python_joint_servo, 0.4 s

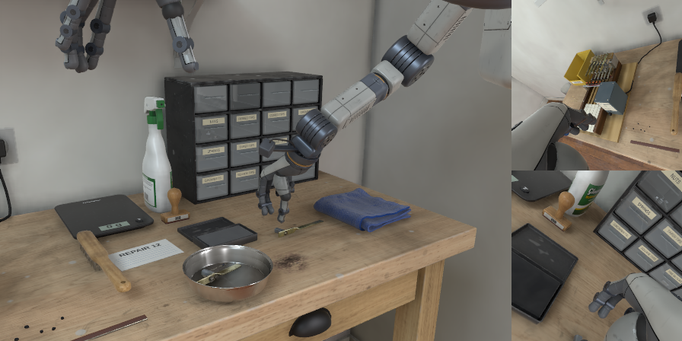R joints 29 32 -70 79 4 -72 106, 431 -210 44, -1 1 -100, 72 -70 -1, 36, tips 18 24 125, 23 74 125, 6 75 125, -10 40 66, -21 39 59. L joints 54 53 -40 105 52 -84 36, 512 242 384, 0 0 -100, -100 0 0, 96, tips 15 12 123, 21 -106 124, 4 -106 125, -13 -107 122, -28 -104 102. Torso joints 845. Camera 280 721 414, 20 -94 -28, -98 -21 1
right.servo_j([0.503, 0.559, -1.215, 1.377, 0.064, -1.255, 1.858])
right.gripper.move(0.036)
right.move_thumb(0.018, 0.024, 0.125)
right.move_index(0.023, 0.074, 0.125)
right.move_middle(0.006, 0.075, 0.125)
right.move_ring(-0.010, 0.040, 0.066)
right.move_little(-0.021, 0.039, 0.059)
left.servo_j([0.951, 0.930, -0.693, 1.834, 0.901, -1.471, 0.620])
left.gripper.move(0.096)
left.move_thumb(0.015, 0.012, 0.123)
left.move_index(0.021, -0.106, 0.124)
left.move_middle(0.004, -0.106, 0.125)
left.move_ring(-0.013, -0.107, 0.122)
left.move_little(-0.028, -0.104, 0.102)
torso.move(0.845)

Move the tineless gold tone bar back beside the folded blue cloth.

right.servo_j([0.495, 0.684, -1.209, 1.749, 0.095, -1.510, 1.876])
right.gripper.move(0.040)
right.move_thumb(0.015, 0.020, 0.125)
right.move_index(0.024, 0.075, 0.125)
left.servo_j([0.950, 0.931, -0.692, 1.836, 0.901, -1.470, 0.620])
